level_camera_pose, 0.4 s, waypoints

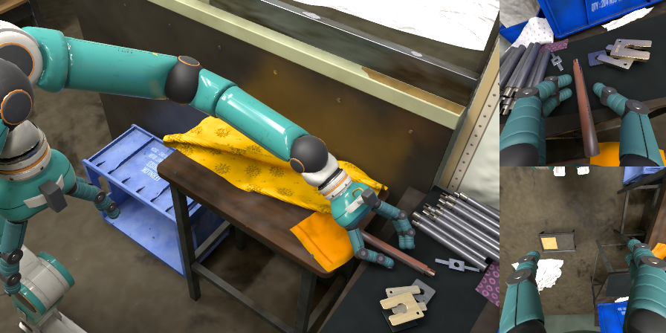R -238 522 359, 0 100 0, 61 0 80, 126, tips 0 -75 146, 12 74 147, -12 74 147. L 262 758 502, 67 50 -55, -72 26 -64, 31, tips 0 24 145, 12 -24 146, -12 -24 146. Camera 778, 0 73 68, 100 0 0
R440630340500600500561500580126t500500500i500500500m500500500 L565690376567550445428526436031t500500500i500500500m500500500

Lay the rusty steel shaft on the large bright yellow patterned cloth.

L566690376566551446428526436015t500493500i500509500m500509500
